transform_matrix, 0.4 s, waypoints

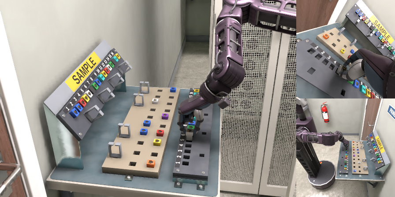R 470 -14 58, 0 0 -100, 100 2 0, 7, tips 13 26 105, 13 54 105, 6 37 53, -9 36 47, -18 35 43. Base. Camera 380 789 597, 22 -85 -47, -97 -23 -5
matrix: -0.016 1.000 -0.002 0.470 1.000 0.016 0.002 -0.014 0.002 -0.002 -1.000 0.058; gripper: 0.007; thumb: 0.013 0.026 0.105; index: 0.013 0.054 0.105; middle: 0.006 0.037 0.053; ring: -0.009 0.036 0.047; little: -0.018 0.035 0.043
base: 0.000 0.000 0.000

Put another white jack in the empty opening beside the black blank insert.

matrix: -0.024 1.000 0.003 0.470 1.000 0.024 0.004 -0.014 0.003 0.003 -1.000 0.049; gripper: 0.000; thumb: 0.014 0.035 0.101; index: 0.015 0.044 0.102; middle: 0.006 0.036 0.054; ring: -0.009 0.035 0.048
base: 0.000 0.000 -0.001
